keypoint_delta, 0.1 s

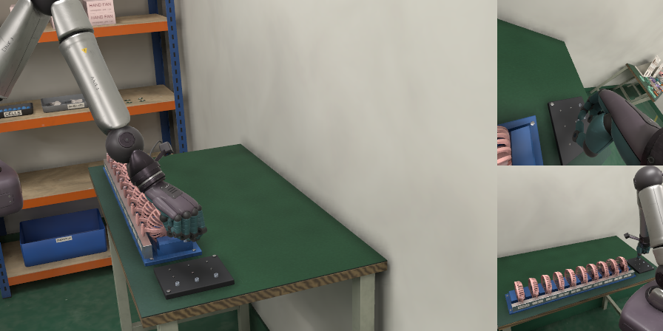R -159 559 1159, 0 100 0, 89 0 -45, 0, tips 17 36 106, 19 53 108, 7 44 67, -10 42 59, -21 41 54. Base. Camera 1408, -2 32 95, 100 5 0

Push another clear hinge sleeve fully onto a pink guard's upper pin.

R458477540496499502496499502t500502498i500498498m500500500r500500500l500500500
